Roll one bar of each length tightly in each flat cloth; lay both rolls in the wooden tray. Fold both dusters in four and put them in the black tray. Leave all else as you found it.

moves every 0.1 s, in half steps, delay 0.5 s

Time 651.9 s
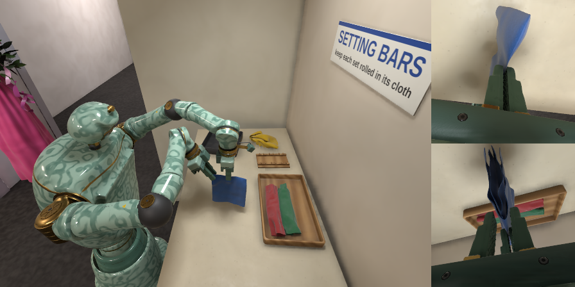C535 R490650410554584494513499599020e453613341 L505650407500600500487500401003e452595456

R481474449497472488500
R490490439495466486500
R492492438495466486504
R490492439495468486500
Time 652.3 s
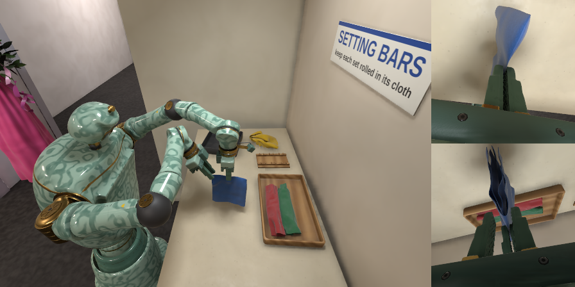C535 R487646409555583495511499599025e452612341 L505650407500600500487500401003e452595456

R492494438495466484500
R496496442497466484500e469574424
R503498446501468484500
R507500453503468484500
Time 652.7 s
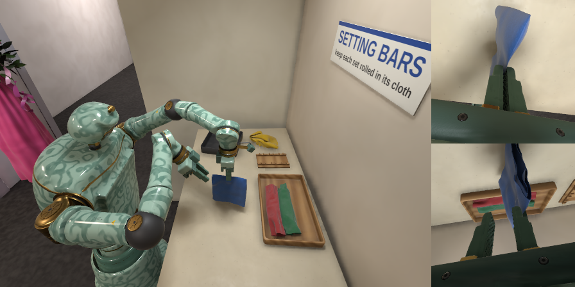C535 R483640397563577507487501599029e449615322 L505650407500600500487500401003e452595456

R511500459505468484500
R514502461509470483500
R516504461509468481500
R518504461509468481500
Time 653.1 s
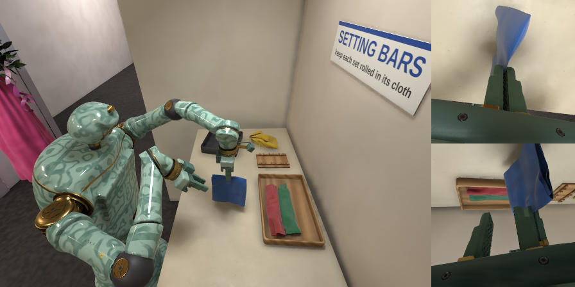C535 R482639386567571520466505594029e444626309 L505650407500600500487500401003e452595456

R520502461509470481500
R518502461509468481500
R516502461509468481500
R516502461509468481500e453540487
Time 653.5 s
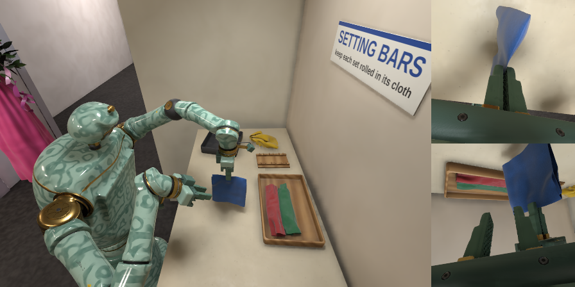C535 R485640377568562540446505584029e435642297 L505650407500600499487499401003e452595456

R516504461509468481500e462538494
R516504461509468481500e472532498
R516502463509472481500
R511500477505482488500
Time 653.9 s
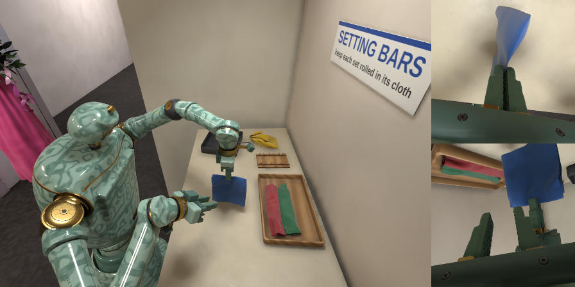C535 R489641368563548561427509568029e419655287 L505650407500600500487500401003e452595456

hold
hold
hold
L500498506
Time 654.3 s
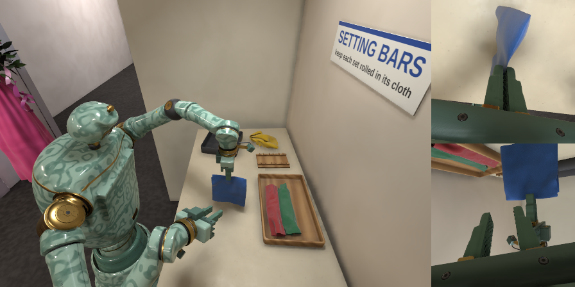C535 R492641361554538575416514553029e413661286 L505650407500600500487500401003e452595456

L506496532498492498500
R498498500 L512492561498482496500
L515490577496476494500
L515490579496474494500
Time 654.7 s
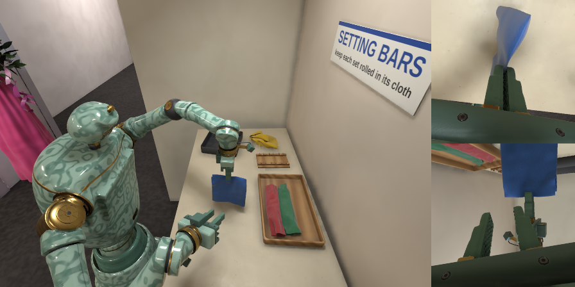C535 R493641359551535579414516549029e413663287 L505650407500600500487500401003e452595456

L515488577498476494500
L515490577498476494500
L515490577496476494500
L515490579496476494500
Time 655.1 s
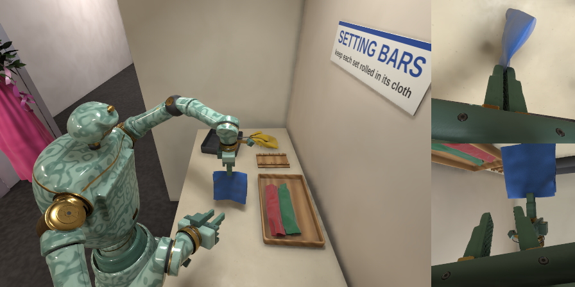C535 R493641359551535579414516549029e413663287 L507649417503600498497498400003e452592466

L515490579498476494500
L515490577498476494500
L515490577496474496500
L517492577496476496500
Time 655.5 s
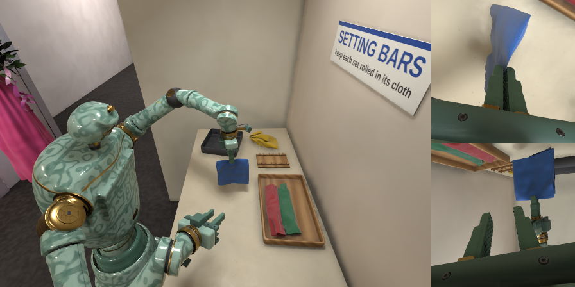C535 R493641359551535579414516549029e413663287 L510647432507600496513495401003e450590477

L517492577498476494500
L519494577496474494500
L519496577494472494500
L521500577492470495500e491526547
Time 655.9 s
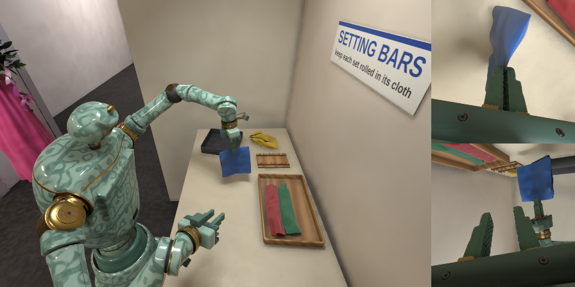C535 R493641359551535579414516549029e413663287 L513646448512599494530491405003e447590490

L521500575492470495500e493530545
L523502577490468495500e492526539
L523502577490468495500
L523502575490470495500
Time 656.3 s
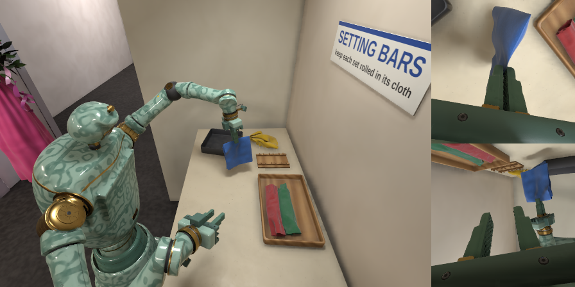C535 R493641359551535579414516549029e413663287 L517644464517598493546486412003e444591499

L523502575492470495500
L523502575492470497500
L523502577492468495500
L525502577490468495500
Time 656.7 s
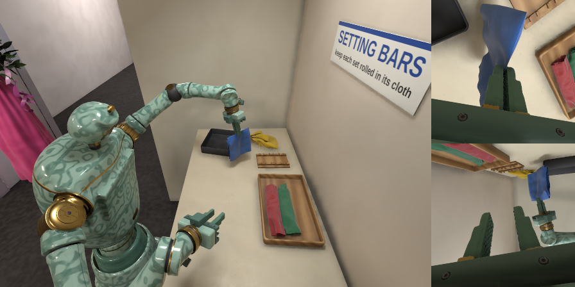C535 R493641359551535579414516549029e413663287 L522645483523597490566477428003e441597510

L525502577490470495500
L523502577492470495500
L523502577492468495500
L521502571492470495500
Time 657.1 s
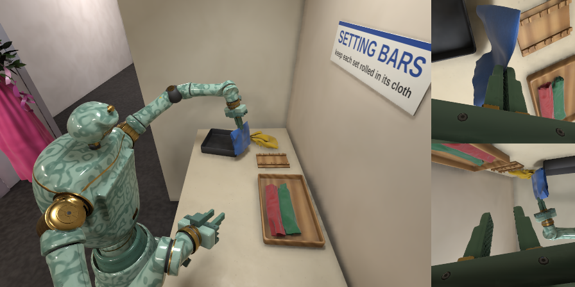C535 R493641359551535579414516549029e413663287 L527646497527596489577472443003e441600513

L513502545494482496500
L505500516
hold
hold
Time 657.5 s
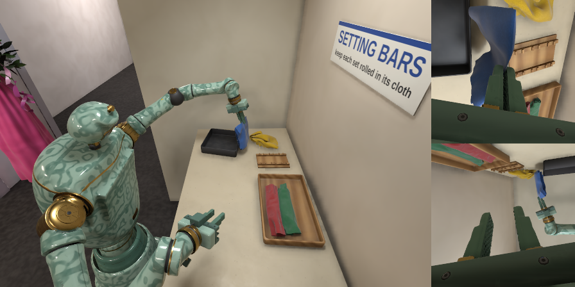C535 R493641359551535579414516549029e413663287 L532646515534593489588464467003e442605514

hold
L498498500500498500500
E503499
E520494
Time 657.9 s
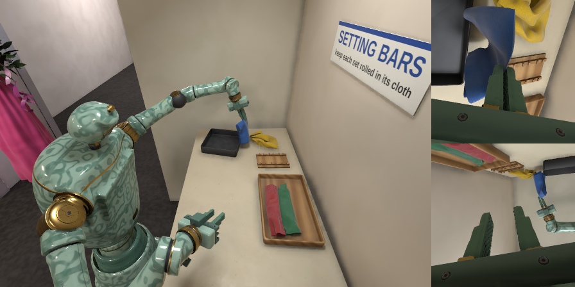C535 R493641359551535579414516549029e413663287 L534647521536593489589462475003e444607512

E551486
E585477
E612470
E623467
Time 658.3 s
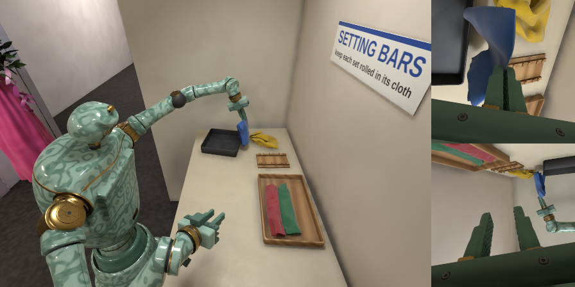C535 R493641359551535579414516549029e413663287 L534647521536593490589462476003e444607513

E617469
E593476
E557485
hold
